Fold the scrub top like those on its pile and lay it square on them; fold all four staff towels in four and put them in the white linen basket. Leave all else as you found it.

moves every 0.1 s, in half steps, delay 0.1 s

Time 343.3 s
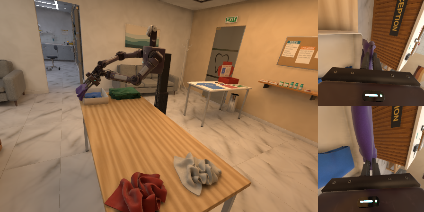C522 R312618652441573466437432464006e386541741 L334618615441573466437432464009e455586618

R548534526507500485500 L548534526509498485500
R548538526509500485500 L548536526509498487500
R546538526509500487500 L549538528507500487500e519512508
R548540526509500487500 L548542526507500485500e517512509
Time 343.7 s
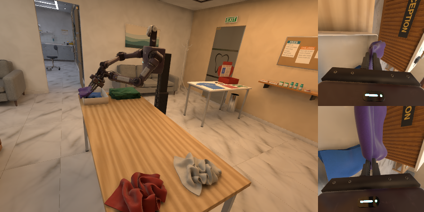C522 R322626658449580470430441460006e387543744 L344626621448580470431440459009e461590619

R549544528509500485500 L548548524509500485500e517514515
R548546526509500485500 L546552524509500485500
R544544524509500485500e501508492 L544552524509500485500
R540542523509500485500 L542550522509500485500
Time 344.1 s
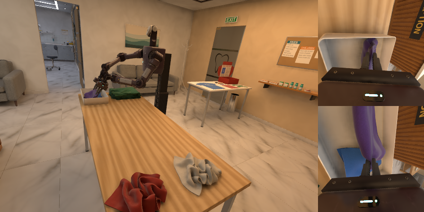C522 R331635663456586475425449457006e387545746 L352635626456586474425449457009e465592621

R534538517507500487500 L536544519507500487500
R529538515505500491500 L529538515507500489500
R523534512505500491500 L523534510505500491500
R517528511505500491500 L517528509505500491500
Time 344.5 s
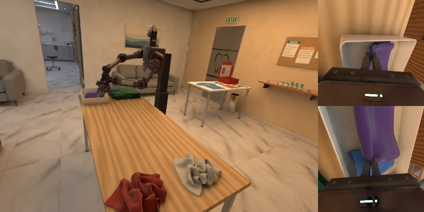C522 R339645667465591480421459454006e388548744 L360647630465592480421460454009e469595626

R512516505 L510516505
hold
hold
hold
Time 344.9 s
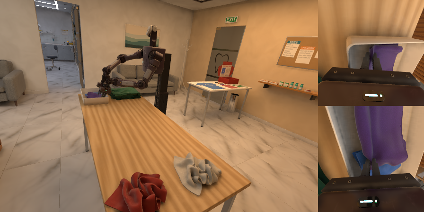C522 R341648668467593481420462454006e388549744 L362650631467593481420462453009e469595627

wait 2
L504498496
hold
L504498498
hold
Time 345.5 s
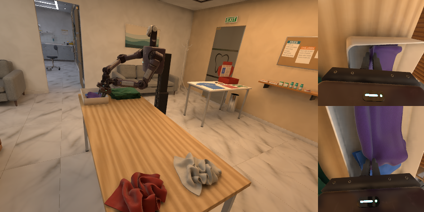C522 R341648668467593481420462454006e388549744 L362650631467593481420462453009e469595627

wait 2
R510500501 L510500497
R516500499 L516500497
R520502498 L518500496
R522502498 L518500496
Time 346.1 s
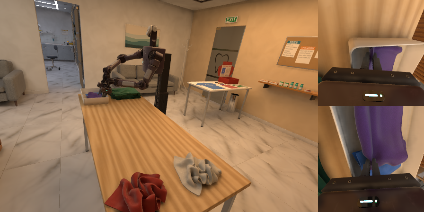C522 R342648668467593481420462454006e389549744 L364650631467593481420462453009e470596626

R520502498 L520500496
R518502498 L518500498
R514502499
hold
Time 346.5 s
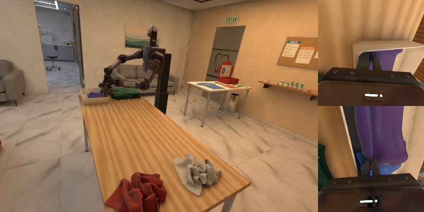C522 R346648667467592481420462454006e389550745 L367650630467593481420462453009e474597625

hold
hold
R502500500503500494514
R502498500507500489500
R500498498507500487500
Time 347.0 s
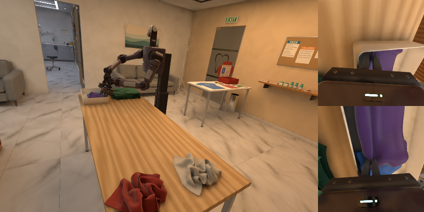C522 R346648667470594482419465453006e389550744 L367650630467593481420462453009e474597625

R500498498507500487500
R500496498507500489500
R500492498505500491500
R502480500503500494500
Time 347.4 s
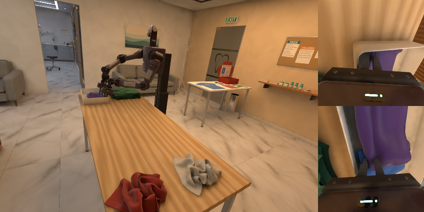C522 R345648667478597487416475452020e388549738 L367650630467593481420462453009e474597625

R503468506504500496500
R503458508504500496500
R501454508502500496500
R495462510
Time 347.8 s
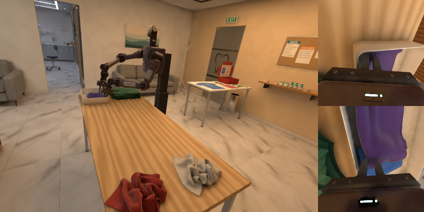C522 R346641668481598489416478451020e387546738 L367650630467593481420462453009e474597625

R487474511
R477482514
R467484515
R457486516
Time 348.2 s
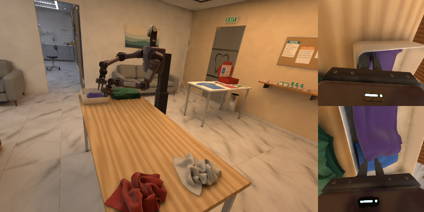C522 R340635671482598489415479451020e387543740 L367650630467593481420462453009e474597625

R455490516
R473494510
hold
hold
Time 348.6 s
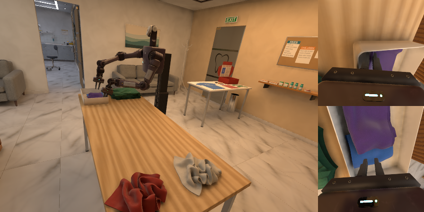C522 R333634674482598489415479451020e386542739 L367650630468593481420463453009e474597625

hold
R486526497502500500492
R467554495
R471560495500500500500 L502500498
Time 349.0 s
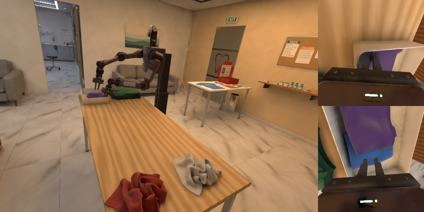C522 R330640673482598490415480451020e387545733 L367650630467593481420462453009e474597625

R480548496
R492538499 L504498500
R502532502
R504524502
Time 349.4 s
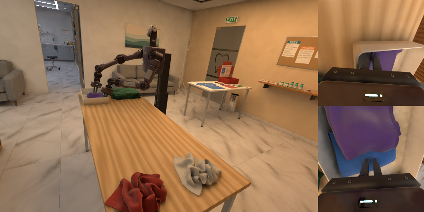C522 R327650673482598489415479451012e390550725 L367650630467593481420462453009e474597625

R504518502
R504510502
hold
hold
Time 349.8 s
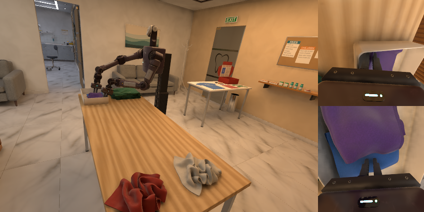C522 R327652673482598489415479451012e391551724 L367650630467593481420462453009e474597625

hold
R499504506
R493502513
R489502517
R489504517
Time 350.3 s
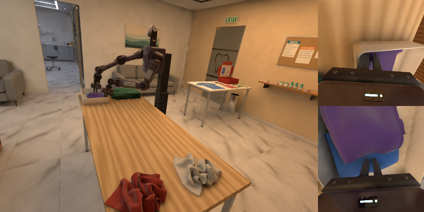C522 R325652674482598489415479451012e391551722 L367650630467593481420462453009e474597625

R489504517
R490502519
R492504519
R492504519
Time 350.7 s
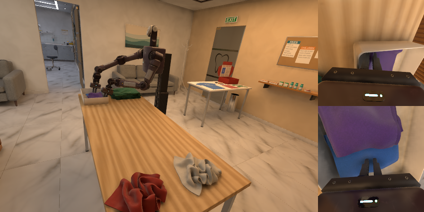C522 R322652676482598489415479451012e392552720 L367650630467593481420462453009e474597625

R492504519
R492504519e512504473
R497502512e508504481
Re505506490
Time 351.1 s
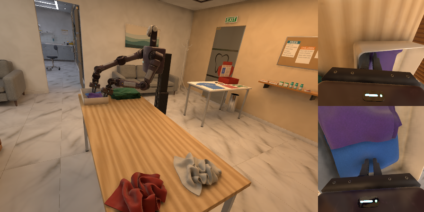C522 R320652678482598489415479451012e393552717 L367650630467593481420462453009e474597625

hold
hold
hold
hold
R507500505 L500498498501500494513
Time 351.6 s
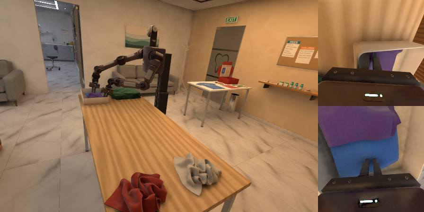C522 R319652679482598489415479451012e393552716 L367650630467593481420462453009e474597625

R507494505 L498498498505500490500
R507490505 L498496500507500487500
R507482505 L500496500507500487500
R510470505 L500496500507500489500
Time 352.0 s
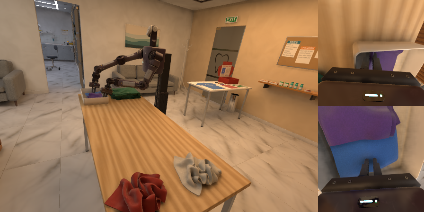C522 R319651679482598489415479451012e392551719 L367650630473595484418469452009e471596627

R514458503500500500526 L502494500507500491500
R520446500 L502482500
R524442500 L502468500502500496500
R528440500 L504456500502500496500
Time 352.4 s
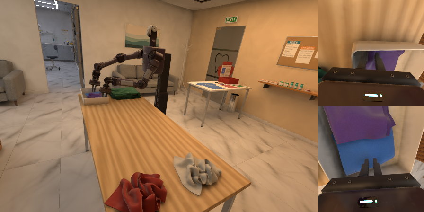C522 R321643679482598489415479451019e388545729 L366648630479597488416476451022e468595629

R532442495500502500500 L506450499502500496516
R538446495502510498500 L508448497502498498500
R542450496502518498500 L507448493502496500500
R548454496502522498500 L511450489500496500500
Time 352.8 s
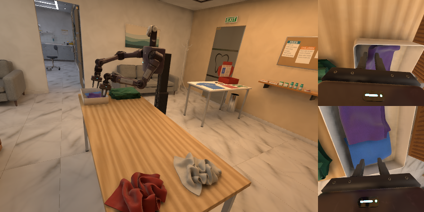C522 R328630679482598491413480455038e386538741 L367637630482598489416479450032e466594627

R552458497502524496500 L513450485500496500500
R552464495502524496500 L513454485500496500500
R552472495502522496500 L513462485500496500500
R550480494500524496500e498492496 L511470485
